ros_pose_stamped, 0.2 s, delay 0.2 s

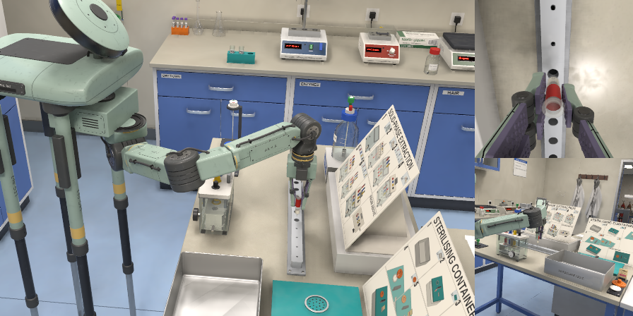R 779 26 102, 0 0 -100, -98 -21 0, 17. Base. Camera 992 -1361 1026, -25 84 -49, 95 30 3
pose: {position: {x: 0.7790, y: 0.0258, z: 0.1019}, orientation: {x: -0.778, y: 0.628, z: 0.000, w: 0.001}}
gripper: {position: 0.0168}
base: {forward: 0.0000, left: 0.0000, turn_left: 0.000}

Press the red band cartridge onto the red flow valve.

pose: {position: {x: 0.7456, y: 0.0288, z: 0.1945}, orientation: {x: -0.778, y: 0.628, z: 0.000, w: 0.000}}
gripper: {position: 0.0089}
base: {forward: 0.0001, left: 0.0000, turn_left: 0.000}
